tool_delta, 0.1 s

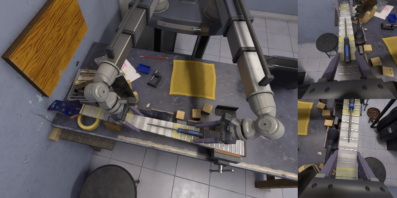R -45 683 258, 53 84 -12, -22 0 -97, 56. L 188 656 204, -67 73 15, 22 0 98, 50. Camera 797, 0 88 48, 100 0 0

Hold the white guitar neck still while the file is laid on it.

R500500500500500500524 L506501478500513500500
